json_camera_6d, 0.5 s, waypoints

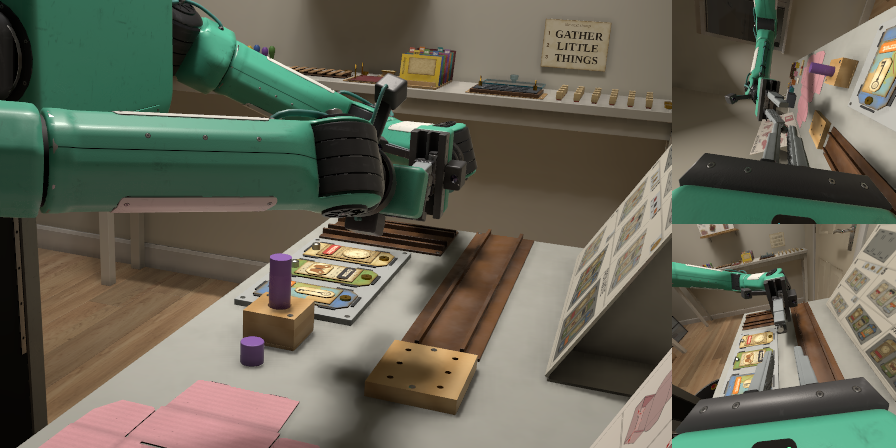R 62 -23 941, 28 13 95, 94 14 -30, 30. L 89 -40 1021, -34 29 -90, -4 95 32, 10. Base. Camera 393, 5 -96 -29
{"right": {"position": [0.062, -0.023, 0.941], "rotation": [0.176, -0.981, 0.083, 0.943, 0.143, -0.301], "gripper": 0.030}, "left": {"position": [0.089, -0.040, 1.021], "rotation": [-0.941, -0.142, 0.308, -0.038, 0.947, 0.319], "gripper": 0.010}, "base": [0.000, 0.000, 0.000]}

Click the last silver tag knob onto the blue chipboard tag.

{"right": {"position": [0.016, -0.016, 0.853], "rotation": [0.310, -0.715, 0.626, 0.942, 0.143, -0.302], "gripper": 0.098}, "left": {"position": [0.032, -0.029, 1.026], "rotation": [-0.940, -0.138, 0.312, 0.110, 0.743, 0.660], "gripper": 0.000}, "base": [0.000, 0.000, 0.000]}
